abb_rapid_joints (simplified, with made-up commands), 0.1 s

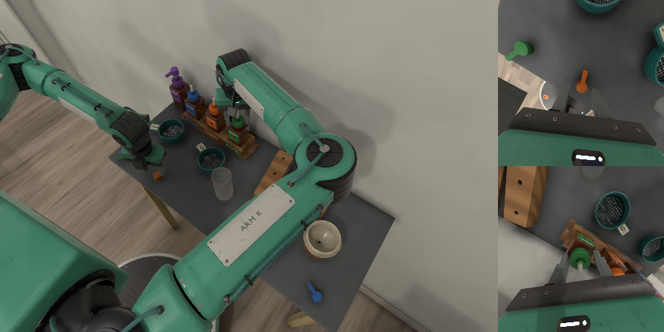R joints 96 22 -103 83 -83 80 -156, 656 -79 920, 0 1 -100, -58 81 0, 48. L joints 80 34 -98 125 75 -83 -69, 417 90 829, 0 0 -100, 33 -94 0, 42. Torso joints 591. Base. Camera 175 -392 1617, 44 25 -86, 49 -87 0
T_ROB_R: MoveAbsJ [96.3,22.3,-102.6,82.5,-82.9,80.2,-156.3], v10, fine, tool0;
T_ROB_R: g_MoveTo 47.7;
T_ROB_L: MoveAbsJ [79.7,34.0,-98.4,124.5,74.8,-83.4,-68.9], v10, fine, tool0;
T_ROB_L: g_MoveTo 42.3;
Set_torso [591.3];
Set_base [0.0,0.0,0.0];

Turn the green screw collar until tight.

T_ROB_R: MoveAbsJ [96.9,22.1,-103.3,82.5,-82.2,79.9,-164.9], v30, fine, tool0;
T_ROB_L: MoveAbsJ [79.8,34.1,-98.3,124.6,75.0,-83.5,-68.9], v10, fine, tool0;
Set_torso [589.6];
